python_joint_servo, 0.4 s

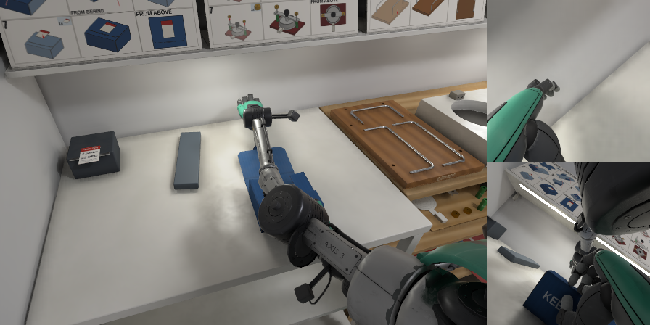R joints 59 -16 -93 81 -43 -75 87, 446 312 869, 76 30 -57, 53 22 82, 7, tips 17 32 106, 18 63 108, 6 44 74, -10 40 66, -21 39 60. L joints 78 25 -41 40 48 -33 -1, 829 304 861, 40 -3 -92, -91 6 -40, 96, tips 15 37 106, 21 -130 107, 4 -130 108, -12 -131 104, -31 -125 84. Torso joints 176. Base. Camera -8 464 1406, 76 -11 -63, -14 -99 0
right.servo_j([1.035, -0.279, -1.627, 1.417, -0.758, -1.314, 1.526])
right.gripper.move(0.007)
right.move_thumb(0.017, 0.032, 0.106)
right.move_index(0.018, 0.063, 0.108)
right.move_middle(0.006, 0.044, 0.074)
right.move_ring(-0.010, 0.040, 0.066)
right.move_little(-0.021, 0.039, 0.060)
left.servo_j([1.354, 0.437, -0.718, 0.692, 0.843, -0.583, -0.015])
left.gripper.move(0.096)
left.move_thumb(0.015, 0.037, 0.106)
left.move_index(0.021, -0.130, 0.107)
left.move_middle(0.004, -0.130, 0.108)
left.move_ring(-0.012, -0.131, 0.104)
left.move_little(-0.031, -0.125, 0.084)
torso.move(0.176)
base.move(0.000, 0.000, 0.000)

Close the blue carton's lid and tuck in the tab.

right.servo_j([1.032, -0.278, -1.629, 1.405, -0.757, -1.308, 1.535])
right.gripper.move(0.005)
right.move_index(0.018, 0.060, 0.108)
right.move_little(-0.022, 0.039, 0.059)
left.servo_j([1.314, 0.526, -0.767, 0.870, 0.807, -0.683, 0.120])
left.move_thumb(0.015, 0.037, 0.105)
left.move_ring(-0.012, -0.130, 0.104)
